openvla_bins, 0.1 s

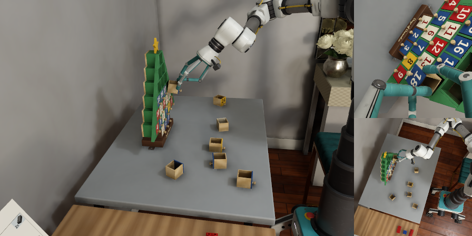R 19 -131 1243, -61 68 41, -79 -56 -24, 44, tips 0 30 179, 25 12 202, -25 13 201. Camera 653, -5 -88 -47

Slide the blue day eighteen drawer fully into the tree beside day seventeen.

124 127 126 127 138 124 43 128 128 128 128 128 128 128 128 128
